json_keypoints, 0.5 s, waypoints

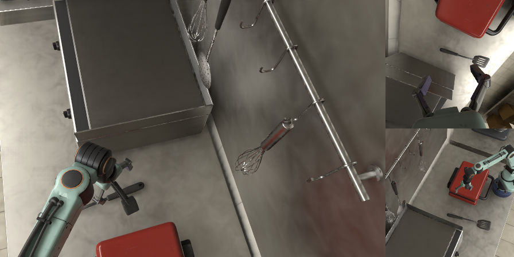R 408 71 328, 7 -5 -100, -99 11 -8, 81. Camera 302 -80 1027, 41 9 -91, 47 -87 13
{"arm": {"points": [400.0, 76.0, 447.2, 458.5, 65.0, 331.4, 358.4, 76.1, 323.9]}}

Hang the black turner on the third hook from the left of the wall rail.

{"arm": {"points": [358.6, 143.9, 350.5, 433.1, 127.6, 250.9, 368.5, 98.0, 234.2]}}
